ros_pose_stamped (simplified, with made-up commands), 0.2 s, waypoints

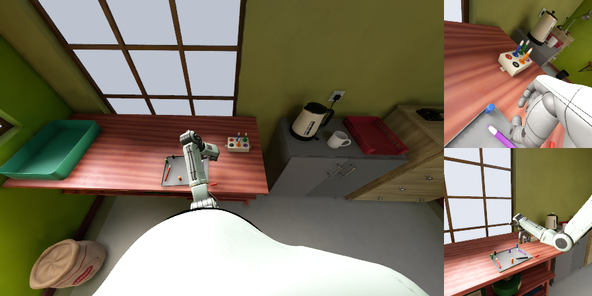R 636 -106 861, 5 14 -99, -3 -99 -14, 10, tips 22 35 129, 23 77 130, 8 53 89, -14 48 80. Camera 102 -23 1650, 59 -19 -79, -30 -95 0
pose: {position: {x: 0.6363, y: -0.1064, z: 0.8611}, orientation: {x: -0.997, y: 0.018, z: -0.023, w: 0.071}}
gripper: {position: 0.0103}
thumb: {thumb_x: 0.0220, thumb_y: 0.0354, thumb_z: 0.1288}
index: {index_x: 0.0235, index_y: 0.0770, index_z: 0.1303}
middle: {middle_x: 0.0076, middle_y: 0.0526, middle_z: 0.0895}
ring: {ring_x: -0.0135, ring_y: 0.0483, ring_z: 0.0796}

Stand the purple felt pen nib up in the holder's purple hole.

pose: {position: {x: 0.6381, y: -0.0745, z: 0.8468}, orientation: {x: -0.998, y: 0.055, z: 0.020, w: 0.025}}
gripper: {position: 0.0107}
thumb: {thumb_x: 0.0221, thumb_y: 0.0351, thumb_z: 0.1289}
index: {index_x: 0.0234, index_y: 0.0766, index_z: 0.1311}
middle: {middle_x: 0.0074, middle_y: 0.0529, middle_z: 0.0894}
ring: {ring_x: -0.0135, ring_y: 0.0483, ring_z: 0.0797}
